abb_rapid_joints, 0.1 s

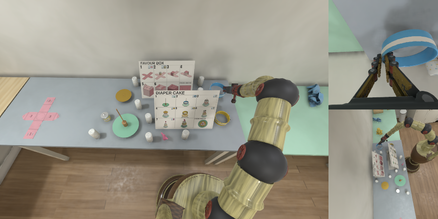R joints 7 49 19 73 -86 -16 68, 894 -30 924, 64 20 -74, -30 96 0, 7. Torso joints 305. Base. Camera 48 213 1781, 49 17 -85, 33 -94 0
MoveAbsJ [7.1,48.6,19.0,73.3,-86.2,-16.0,67.5], vmax, fine, tool0;
g_MoveTo 7.3;
Set_torso [304.5];
Set_base [0.0,0.0,0.0];

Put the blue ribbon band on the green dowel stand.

MoveAbsJ [6.2,42.1,21.0,76.8,-82.2,-16.7,65.1], vmax, fine, tool0;
g_MoveTo 0.4;
